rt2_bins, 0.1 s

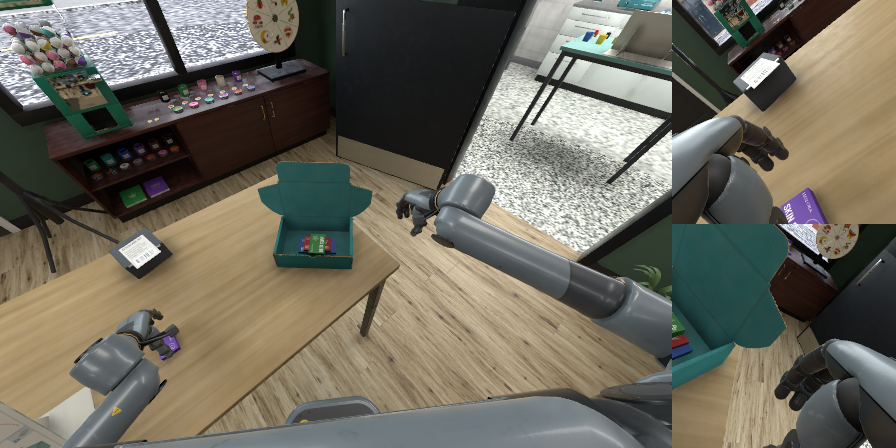R 535 -245 222, 2 1 -100, 98 19 2, 45, tips 17 16 124, 26 78 125, 6 78 125, -15 78 121. L 352 414 76, 3 0 -100, -81 -58 -3, 88, tips 16 6 123, 28 -98 125, 6 -99 125, -17 -99 121. Base. Head -6 50. Camera 127 -8 737, 63 -6 -77, -10 -100 0

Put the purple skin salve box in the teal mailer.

0 128 128 128 128 128 128 135 128 128 128 128 128 128 128 128 128 128 128 128 128 128 124 128 128 128 33 129 126 128 128 131 128 128 131 128 128 131 128 128 128 128 128 128
